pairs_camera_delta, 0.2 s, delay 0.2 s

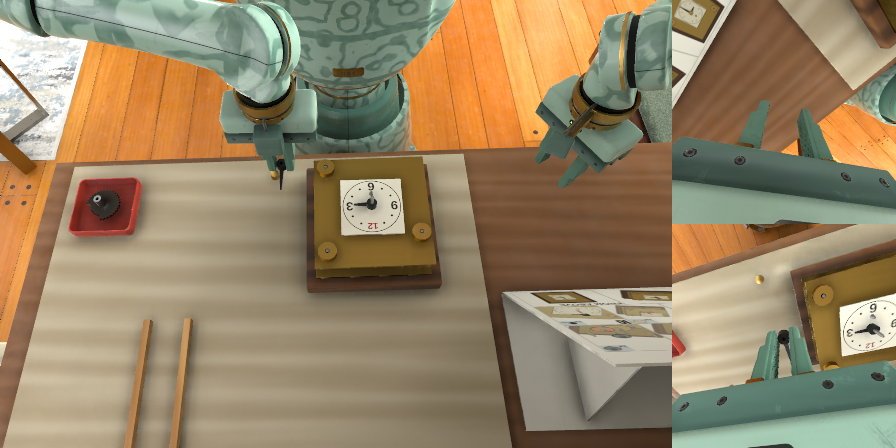R -77 -88 669, 3 44 90, 100 0 -3, 14. L 307 -80 668, 2 44 90, -52 -76 39, 36. Base. Camera 706, -3 -44 -90

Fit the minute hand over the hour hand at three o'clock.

R: position x=+91 y=+21 z=-26 rotation rx=+0.0 ry=-1.0 rz=-1.0 grip=-14 | L: position x=+1 y=+1 z=+0 rotation rx=+0.0 ry=-0.1 rz=+0.0 | base forward=+0 left=+0 turn_left=+0.0
